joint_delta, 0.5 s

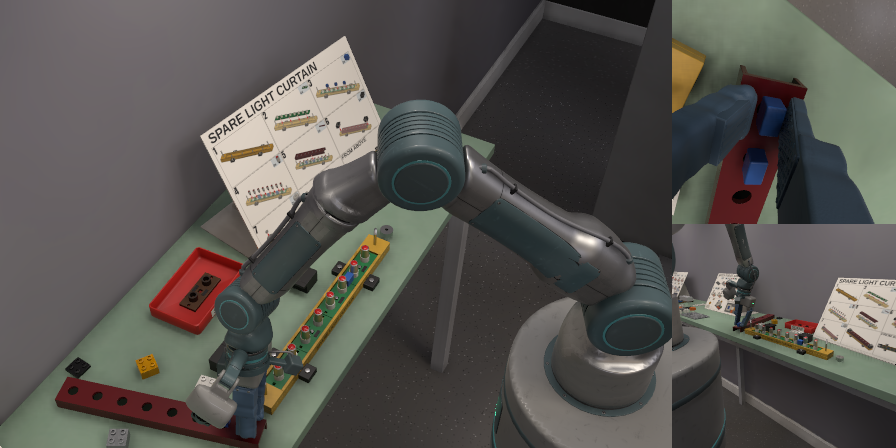R joints -23 44 103 29 34 -14, 523 278 41, -6 27 -96, -19 94 27, 21. Torso joints 245. Base. Camera 75 899 1276, 30 -64 -71, -91 -42 0

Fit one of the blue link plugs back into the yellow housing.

R500500499497503498479 B500500500
